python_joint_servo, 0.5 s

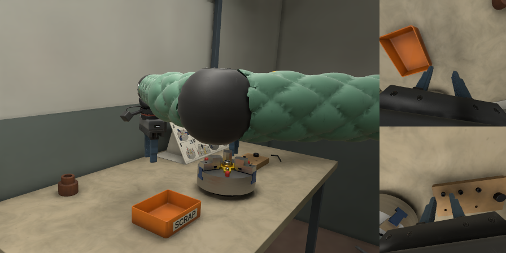R joints 79 37 -85 98 -99 89 -124, 802 -115 74, -1 0 -100, 10 -100 0, 32. L joints 91 52 -93 92 90 -87 101, 850 350 152, 0 0 -100, 87 -50 0, 46. Torso joints 688. Base. Camera 208 1048 451, 57 -80 -21, -81 -59 5
right.servo_j([1.375, 0.640, -1.487, 1.713, -1.732, 1.557, -2.170])
right.gripper.move(0.032)
left.servo_j([1.585, 0.904, -1.626, 1.610, 1.573, -1.520, 1.754])
left.gripper.move(0.046)
torso.move(0.688)
base.move(0.000, 0.000, 0.000)

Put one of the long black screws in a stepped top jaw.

right.servo_j([1.348, 0.639, -1.502, 1.706, -1.765, 1.524, -2.181])
